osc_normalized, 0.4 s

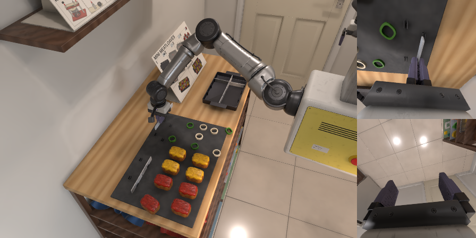R 598 5 300, 0 0 -100, 0 100 0, 94. L -56 711 84, 0 0 -100, -3 100 0, 2. Base. Camera -783 178 992, 60 36 -72, 47 -88 -5

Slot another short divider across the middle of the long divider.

[0.000, 0.000, 0.000, 0.000, 0.000, 0.000, -1.00, 0.347, -0.127, 0.050, 0.011, 0.004, -0.408, 0.99, 0.000, 0.000, 0.000]
